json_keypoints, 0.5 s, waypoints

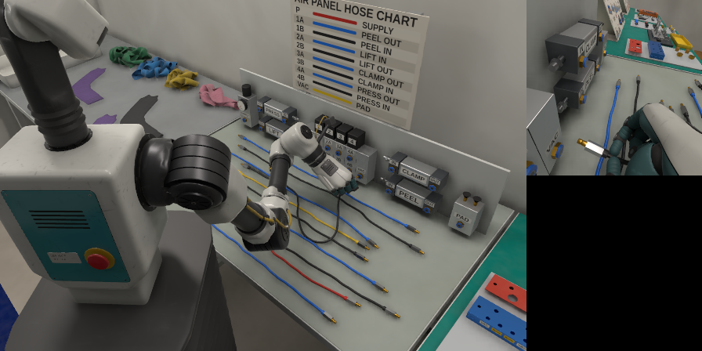R 445 -475 43, 28 -34 -90, -76 -65 0, 0, tips 16 35 107, 19 50 109, 7 46 62, -10 44 55, -22 42 50. Base. Camera -488 -362 854, 77 11 -63, 8 -99 -7
{"arm": {"points": [411.4, -434.9, 150.4, 452.9, -469.0, 42.7, 437.6, -481.9, 42.8], "thumb": [16.1, 34.6, 106.9], "index": [19.4, 49.7, 108.6], "middle": [6.6, 45.7, 61.5], "ring": [-9.8, 43.5, 54.7], "little": [-22.2, 42.5, 49.8]}, "base": [0.0, 0.0, 0.000]}

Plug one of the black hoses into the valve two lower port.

{"arm": {"points": [496.6, -374.1, 152.1, 532.1, -388.4, 37.9, 520.1, -404.4, 37.9], "thumb": [19.1, 45.7, 99.9], "index": [22.5, 36.8, 98.6], "middle": [6.6, 45.6, 62.6], "ring": [-10.1, 43.0, 55.4], "little": [-22.1, 42.3, 50.9]}}
